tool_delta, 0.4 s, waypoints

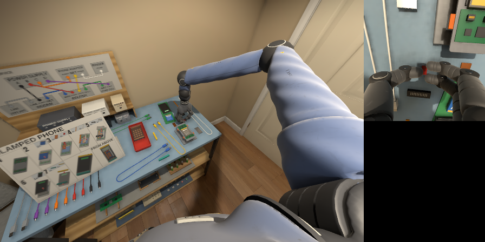R 19 692 686, 1 100 1, -87 1 -50, 4, tips 0 -14 159, 15 13 160, -15 12 160. Base. Head -15 45. Camera 695, 0 71 70, 100 0 0

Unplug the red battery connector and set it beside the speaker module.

R501501501499500500501t500499500i500501500m500501500 B500501500 E503499
